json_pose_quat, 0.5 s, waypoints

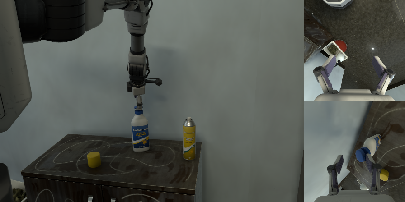R 574 -671 751, 51 -23 -83, -78 29 -55, 63. L 563 247 906, 0 0 -100, 0 100 0, 96. Camera -487 -120 1125, 82 -48 -30, -52 -85 -5
{"right": {"position": [0.574, -0.671, 0.751], "rotation": [0.150, -0.542, 0.789, -0.248], "gripper": 0.063}, "left": {"position": [0.563, 0.247, 0.906], "rotation": [0.001, 0.000, -1.000, -0.001], "gripper": 0.096}}

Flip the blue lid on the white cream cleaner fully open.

{"right": {"position": [0.614, -0.686, 0.770], "rotation": [0.152, -0.542, 0.789, -0.247], "gripper": 0.062}, "left": {"position": [0.563, 0.247, 0.907], "rotation": [0.000, 0.000, -1.000, 0.000]}}
